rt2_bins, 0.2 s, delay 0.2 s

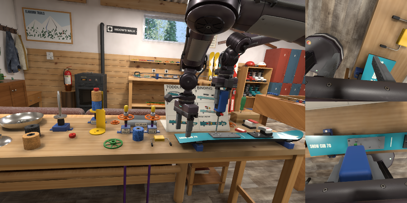R 477 77 226, -1 0 -100, -31 -95 0, 42. L 449 326 124, 0 0 -100, 99 -13 0, 68. Base. Camera -4 725 385, 85 -46 -24, -46 -88 6

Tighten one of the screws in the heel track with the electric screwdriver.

0 128 128 124 128 128 128 181 128 128 128 128 128 128 98 128 128 128
